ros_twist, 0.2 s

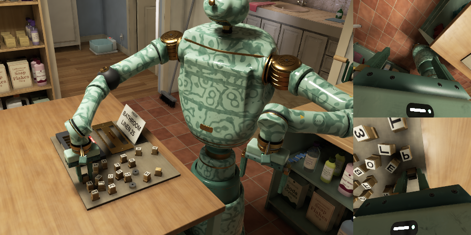R 588 -247 37, -1 0 -100, 91 -41 -1, 26. L 395 322 182, 0 0 -100, 0 -100 0, 110. Base. Camera 1166 506 799, -73 -47 -49, -56 83 4

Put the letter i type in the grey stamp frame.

right_twist: {linear: {x: 0.000, y: 0.000, z: 0.000}, angular: {x: 0.00, y: 0.00, z: 0.00}}
right_gripper: {position: 0.006}
left_twist: {linear: {x: 0.000, y: 0.000, z: 0.000}, angular: {x: 0.00, y: 0.00, z: 0.00}}
left_gripper: {position: 0.110}
cmd_vel: {linear: {x: 0.000, y: 0.000}, angular: {z: 0.00}}
